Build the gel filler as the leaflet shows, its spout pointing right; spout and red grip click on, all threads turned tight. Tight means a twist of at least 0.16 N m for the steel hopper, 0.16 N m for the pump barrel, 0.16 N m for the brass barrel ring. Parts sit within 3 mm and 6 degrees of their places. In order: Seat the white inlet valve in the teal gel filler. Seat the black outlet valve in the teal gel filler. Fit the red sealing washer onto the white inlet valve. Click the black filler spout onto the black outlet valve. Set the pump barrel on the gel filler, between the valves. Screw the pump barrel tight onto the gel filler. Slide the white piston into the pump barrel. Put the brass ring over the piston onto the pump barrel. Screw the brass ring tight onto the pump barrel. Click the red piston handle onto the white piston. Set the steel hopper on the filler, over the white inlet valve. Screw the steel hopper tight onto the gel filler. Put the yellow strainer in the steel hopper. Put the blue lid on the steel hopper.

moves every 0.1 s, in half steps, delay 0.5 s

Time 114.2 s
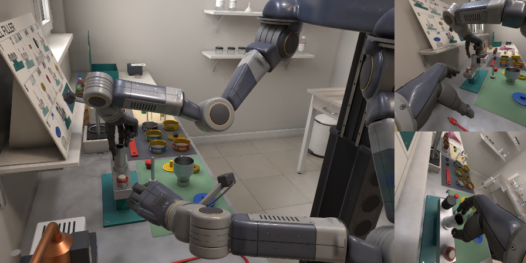C524 R446606457500600499522500598045t515517624i524577625m506577625r490541563l479539558e515573444 L484612395494574567582542461096t515512623i521394624m504394625r487393622l472396602e584589339

R486504558500464500500e512524515
R488508556500462500500
R497512549500462500500
R509512541500462502500
R522514532500462502500
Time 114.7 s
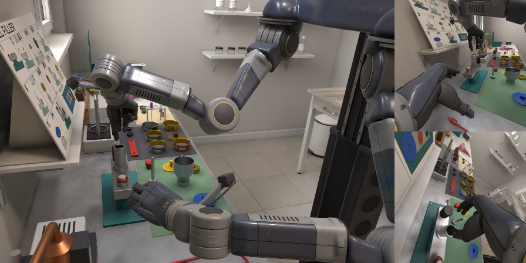C524 R444598465500600500501500600045t515517624i524577625m506577625r490540566l478539559e517574442 L484612395494574567582543461096t515512623i521394624m504394625r488393622l472396602e584589339

R533516520500464500500
R546520511500464500500
R555522506500462500500
R562524499500462500500
R564524497500464500500
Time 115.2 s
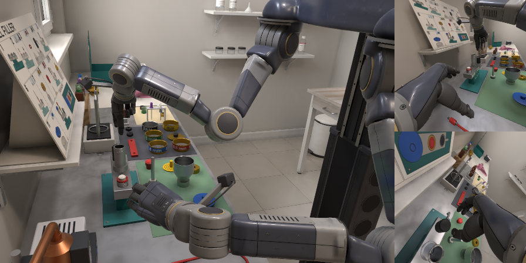C524 R442601479500600500466500594045t515517624i524577625m506577625r490540566l478539559e523583447 L484612395494574567582542461096t515512623i521394624m504394625r487393622l472396602e584589339

R558526499500464500500
R550528500500464500500
R536528502498468498500
R523528505498472498500
R513528507500480500500
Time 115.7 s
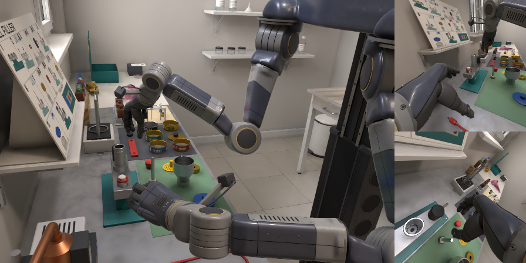C524 R455607482500600500434500576045t515517624i524577625m506577625r490540566l478539559e539596456 L484612395494574567582542461096t515512623i521394624m504394625r487393622l472396602e584589339

R509526505500490500500
R504516504498496500500
R502506502
R502500502500500500500
hold
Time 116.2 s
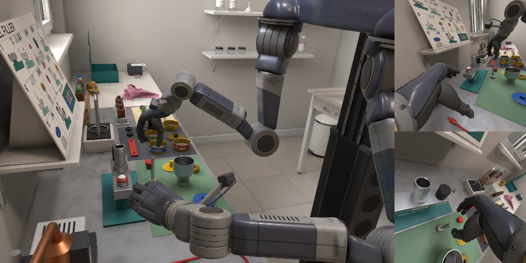C524 R466614482500600500414500551045t515517624i524577625m506577625r490540566l478539559e556604473 L484612395494574567582542461096t515512623i521394624m504394625r488393622l472396602e584589339

hold
hold
R500500502
hold
R500500502
hold
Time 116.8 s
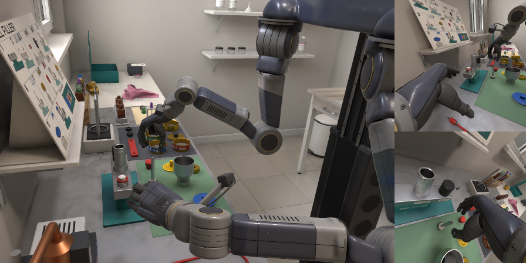C524 R467618483500600500411500546045t515517624i524577625m506577625r490540566l478539559e559604478 L484612395494574567582542461096t515512623i521394624m504394625r487393622l472396602e584589339

hold
R502510502t500503500i500497500m500498500
R502520502t500505500i500496500m500496500
R504532502i500496500
R504538502t500504500i500496500m500496500
R502536502500500502500t501500500i500501500m500501500
R502530500t501514497i499494499m500494499r500500499l501500499
R502524500t500502500i500498500m500498500r500500501l501500501
R502518500t501515497i499492499m500493499r500500499l500500499
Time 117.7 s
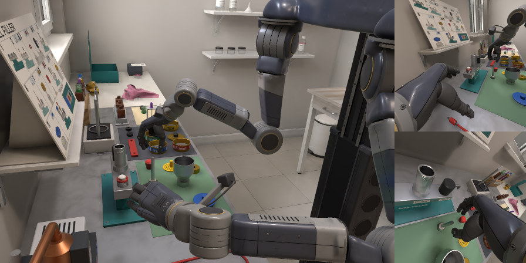C524 R467621483500600500411500546040t515519624i524574625m506575625r490540566l478539559e560604479 L484612395494574567582542461096t515512623i521394624m504394625r487393622l472396602e584589339

R502508502t500495501i500501501m500501501r500500501l500500501
R502502502m500501501
hold
hold
Rt500503500i500496500m500496500
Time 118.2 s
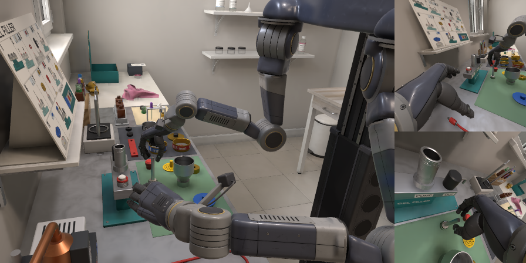C524 R467630483500600500411500546025t515529623i523569625m506569624r490540565l479539559e564604485 L484612395494574567582542461096t515512623i521394624m504394625r487393622l472396602e584589339

Ri500495500m500495500
Ri500495500m500495500
Rt500503501i500495500m500495500
Ri500495500m500495500
Rt500503500i500494500m500495500
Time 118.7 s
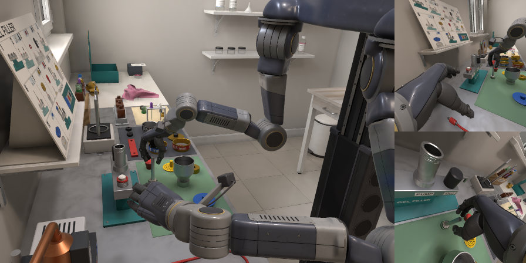C524 R467631483499600500411500546030t515525624i523569625m506570625r490540566l479539560e565604486 L484612395494574567582542461096t515512623i521394624m504394625r487393622l472396602e584589339

Rt499505500i500494500m500495500
Rt499506500i500494500m500495500
Ri500494500m500495500
Rt500506500i500494500m500495500
Rt500501499i500499499m500495500
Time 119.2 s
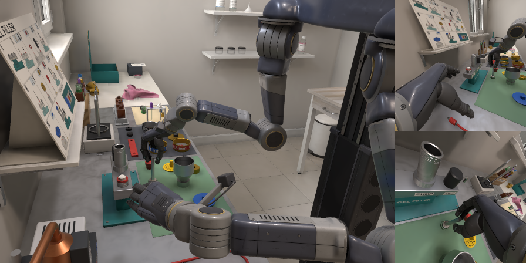C524 R467631483500600500411500546017t516529625i524561626m506561625r490540566l479539560e565604486 L484612395494574567582542461096t515512623i521394624m504394625r487393622l472396602e584589339

Rt501505498i499496498m500499499
Rt502511496i498494497m500497497r500500498l500500498
Rt502514496i498493498r500500497
R502496500m500496498l501500497
R502484500r500500497
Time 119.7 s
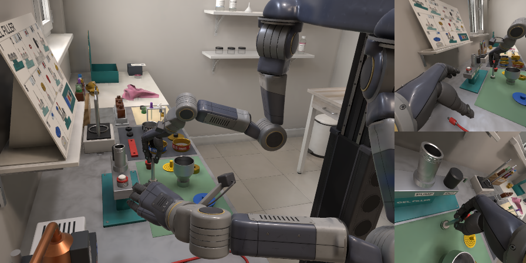C524 R467631483499600500411500546005t514534625i524554627m506554626r490540566l479539560e565604486 L484612395494574567582542461096t515512623i521394624m504394625r487393622l472396602e584589339

R500468500t502511497i498492497r500500497l501501497
R500448500502494500500
R500432498502488500500r500500497l500500498
R495418493500478502500t502512496l500500498
R490410487500468502500t502514495i498491496m499495497r500500497l500500498
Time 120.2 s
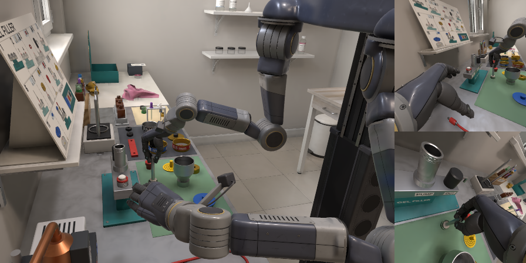C524 R467630483500600500411500546003t514536624i524555626m506554625r490540563l479539557e564604485 L484612395494574567582542461096t515512623i521394624m504394625r487393622l472396602e584589339

R484408482502464502500t503516494m499494497l500501498
R479408474502464502500i498490496r499501498l500501498
R476412468502464502500
R472416467502464502500t503514495l500501499
R467422461500464502500i497489496r500501499
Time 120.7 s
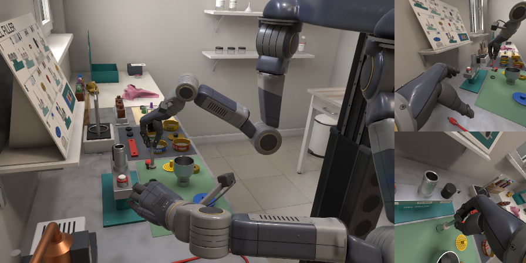C524 R466613481499600500406499535003t514536624i524554626m506554625r491540559l479540554e559604477 L484612395494574567582542461096t515512623i521394624m504394625r487393622l472396602e584589339

R463426456500464502500
R460438452500466504500e434450465
R460452452500470504500r500502499
R465476456500476502500
R472498465500484500500
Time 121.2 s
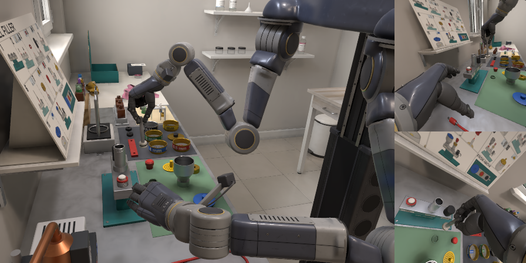C524 R459589473497600501400497501001t514538624i525555626m506553624r490541557l478541551e537597460 L484612395494574567582542461096t515512623i521394624m504394625r487393622l472396602e584589339

R481514478498492502500
R493522491498496502500
R500516500t503512496i497490496m500496498
Rt503509498i497491497m500497499
hold
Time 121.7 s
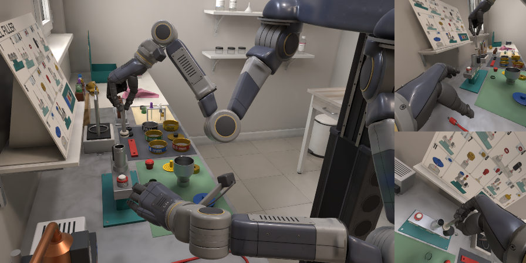C524 R448577460495600501404495473001t514538624i525554626m506553624r490543556l478542551e521585452 L484612395494574567582542461096t515512623i521394624m504394625r488393622l472396602e584589339

Rt503510497
R502500502
R502504502496500500500
R502508504492500503500
R500510504492500503500
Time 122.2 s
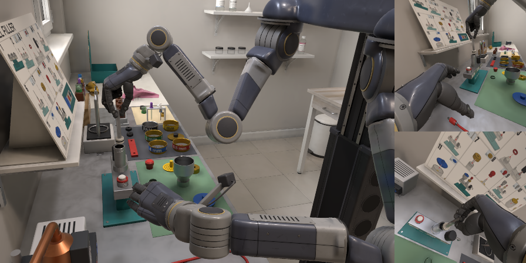C524 R446581458494600500405495470002t514537624i524554626m506553625r490543556l478542551e522586453 L484612395494574567582543461096t515512623i521394624m504394625r487393622l472396602e584589339

R500512502494500501500
R502514502
R502516502498500500500
R502520502
R502524502
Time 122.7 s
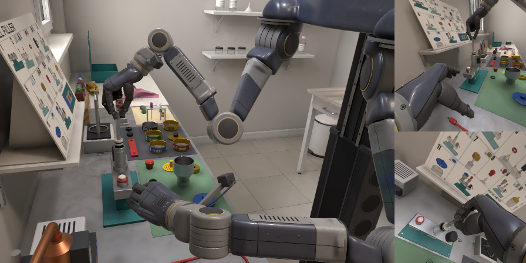C524 R446582458493600496405492471002t514537624i524554626m506553625r490543556l478542551e524588453 L484612395494574567582542461096t515512623i521394624m504394625r487393622l472396602e584589339

R502528502t504512496i498489495
R502532502t504513495i497489495m500496498
R500532502t504515495i497488495
R502530502
R502530502
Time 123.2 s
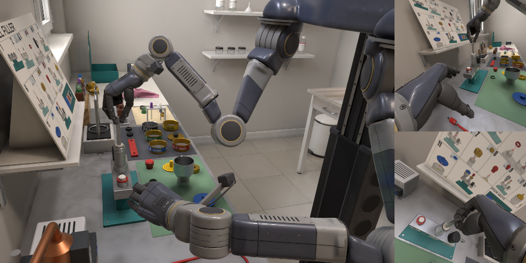C524 R446587458493600494405491471002t514537624i524554626m506553625r490543556l478542551e527590455 L484612395494574567582543461096t515512623i521394624m504394625r487393622l472396602e584589339

R502530502t504514495
R502530502
R502530502
R502526502
R502522502
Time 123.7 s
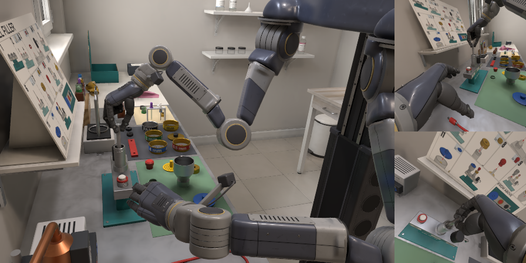C524 R446593458493600494405491471001t514538624i525554626m506553624r490543556l478542551e530593457 L484612395494574567582543461096t515512623i521394624m504394625r487393622l472396602e584589339

R502510500
R502500500
hold
hold
R502500502t502507498i498494498m500498499
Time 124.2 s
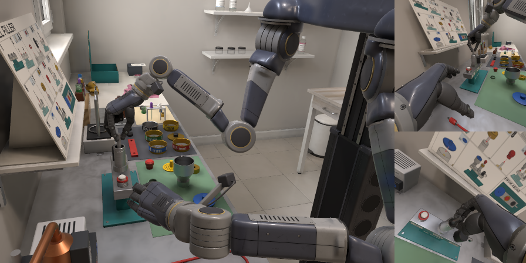C524 R446600458493600494405491471001t514538624i525554626m506553624r490543556l478542551e534595459 L484612395494574567582543461096t515512623i521394624m504394625r487393622l472396602e584589339

Rt500501500i500499500m500499500
Rt500498500i500501500m500502500
Rt500497500i500503500m500503500
Rt500496500i500504500m500504500
Rt501492500i500510499m500510500r500499502l500499501
Rt501485500i499518499m500518500r500496504l500499503
Rt501478500i500523499m500523500r500499505l500499503
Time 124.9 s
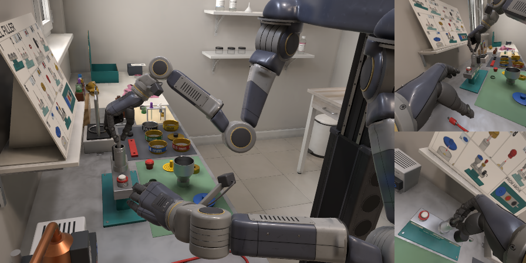C524 R446600458493600494405492471003t514536624i525555626m506554625r490543556l478542551e535596459 L484612395494574567582542461096t515512623i521394624m504394625r487393622l472396602e584589339

Rt500481500i499519500m500520501r500499503l501499506
Rt500488500r500501505
hold
Rl500499502
Rr500500502
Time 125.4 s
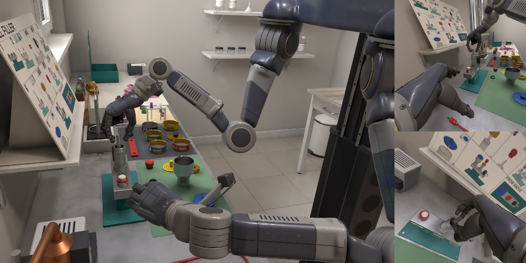C524 R446600458493600494405492471029t515525624i525569625m506568625r490541559l478541553e535596459 L484612395494574567582542461096t515512623i521394624m504394625r488393622l472396602e584589339

hold
R502490502r500499501l500500501
R502478502r500499501e486488485
R504464504500498500500
R513454509500494500500
R529456523502486500500
